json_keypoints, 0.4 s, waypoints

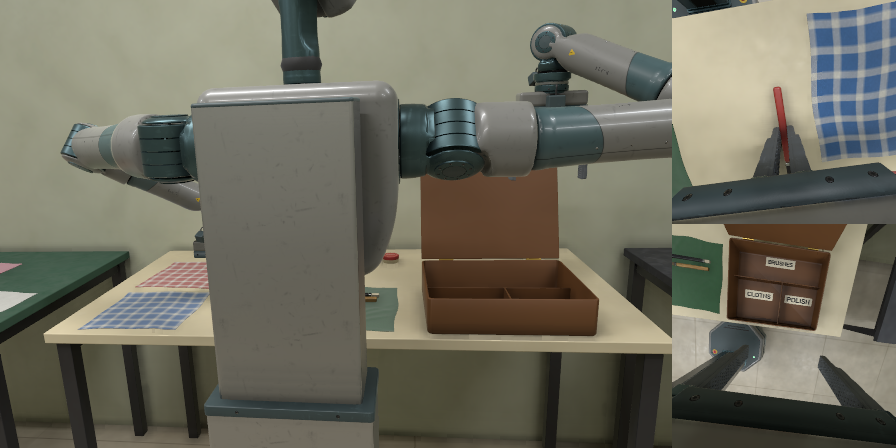R 325 -456 378, 0 0 -100, 0 -100 0, 128. L 526 351 21, 0 0 -100, -1 100 0, 13. Base. Camera -786 -164 535, 96 14 -23, 13 -99 -4
{"right": {"points": [325.6, -456.0, 497.8, 325.4, -382.0, 377.8, 325.5, -530.0, 377.8]}, "left": {"points": [526.5, 351.3, 141.2, 526.0, 367.4, 21.2, 526.3, 334.4, 21.3]}, "base": [0.0, 0.0, 0.000]}

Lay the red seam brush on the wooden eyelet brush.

{"right": {"points": [326.0, -456.7, 497.4, 325.8, -382.4, 377.6, 325.8, -530.4, 377.2]}, "left": {"points": [529.7, 320.2, 202.5, 527.9, 334.7, 82.6, 532.0, 306.4, 82.5]}, "base": [-0.6, -0.2, 0.000]}
